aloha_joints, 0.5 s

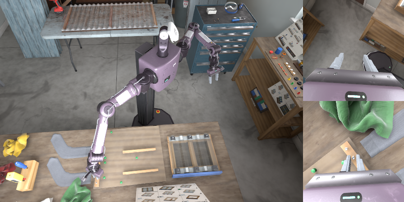R joints 82 98 -130 52 -40 20 132, 153 -817 57, 5 -20 -98, -97 -26 0, 17. L joints 89 110 -94 132 -64 -4 91, 356 386 204, 35 -11 -93, -34 -94 -1, 62. Torso joints 789. Base. Camera 621 -800 1404, -37 44 -82, 76 65 2
[1.547, 1.924, -1.642, 2.309, -1.112, -0.078, 1.583, 0.56, 1.438, 1.718, -2.275, 0.902, -0.694, 0.356, 2.311, 0.15, 0.789, 0.000, 0.000, 0.000]

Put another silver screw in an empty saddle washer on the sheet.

[1.546, 1.924, -1.642, 2.309, -1.112, -0.078, 1.582, 0.56, 1.432, 1.740, -2.204, 0.908, -0.752, 0.332, 2.264, 0.00, 0.789, 0.000, 0.000, 0.000]
